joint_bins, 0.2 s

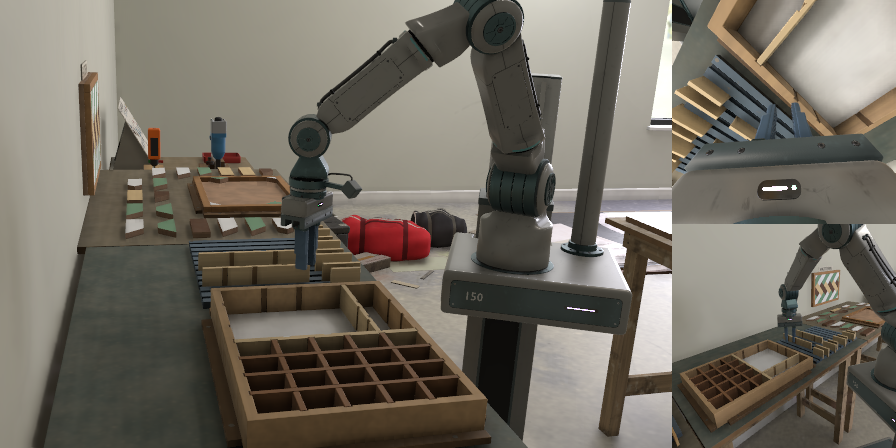R joints 18 31 -46 113 30 48 22, 326 -367 93, 0 0 -100, 98 -22 0, 21. Torso joints 487. Base. Camera 1538 -55 502, -94 -20 -26, -22 97 5

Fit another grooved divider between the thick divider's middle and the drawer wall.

146 131 133 121 126 130 89 49 128 128 128 128
